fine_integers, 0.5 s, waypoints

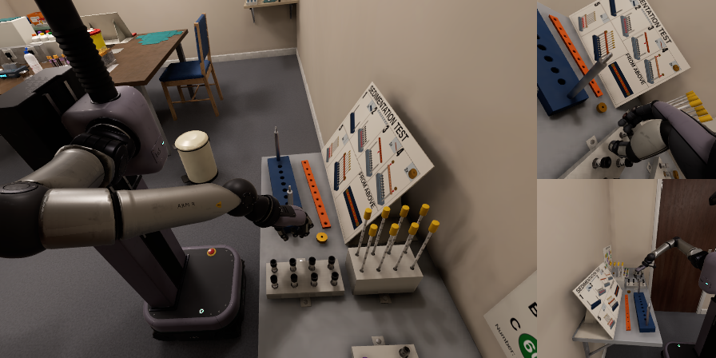R 483 -250 918, 5 -2 -100, 96 28 4, 24, tips 13 21 105, 20 58 105, 5 58 105, -8 34 56. Base. Camera 470 -620 1437, -6 74 -67, 100 -1 -9
48300,-25036,91844,18493,24749,124,2361,1287,2142,10485,2020,5770,10544,518,5755,10508,-826,3421,5561,0,0,0

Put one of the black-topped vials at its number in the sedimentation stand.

44208,-31710,95033,18919,24913,30,2380,1298,2118,10488,2011,5785,10589,514,5731,10533,-824,3421,5571,-6,-11,-1
